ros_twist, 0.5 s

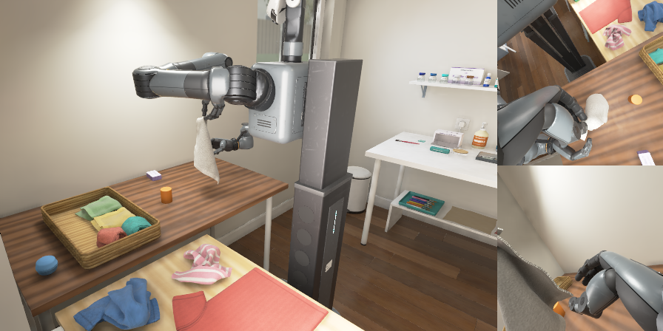R 521 -43 902, -25 93 -25, 93 31 21, 33, tips 17 24 123, 26 72 125, 6 74 124, -15 72 121. L 449 39 1101, 58 10 -81, 79 14 59, 0, tips 18 -42 121, 25 -58 124, 6 -57 123, -13 -54 121. Base. Camera -560 910 1378, 61 -70 -36, -75 -66 2

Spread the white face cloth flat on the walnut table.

right_twist: {linear: {x: -0.017, y: 0.066, z: -0.014}, angular: {x: 0.05, y: -0.04, z: -0.04}}
right_gripper: {position: 0.032}
right_thumb: {thumb_x: 0.000, thumb_y: -0.004, thumb_z: 0.000}
right_index: {index_x: 0.000, index_y: 0.000, index_z: 0.000}
right_middle: {middle_x: 0.000, middle_y: -0.002, middle_z: 0.000}
right_ring: {ring_x: 0.000, ring_y: -0.002, ring_z: 0.000}
left_twist: {linear: {x: 0.000, y: 0.000, z: 0.000}, angular: {x: 0.00, y: 0.00, z: 0.00}}
left_gripper: {position: 0.000}
left_thumb: {thumb_x: 0.000, thumb_y: 0.000, thumb_z: 0.000}
left_index: {index_x: 0.000, index_y: 0.000, index_z: 0.000}
left_middle: {middle_x: 0.000, middle_y: 0.000, middle_z: 0.000}
left_ring: {ring_x: 0.000, ring_y: 0.000, ring_z: 0.000}
cmd_vel: {linear: {x: 0.000, y: 0.000}, angular: {z: 0.000}}
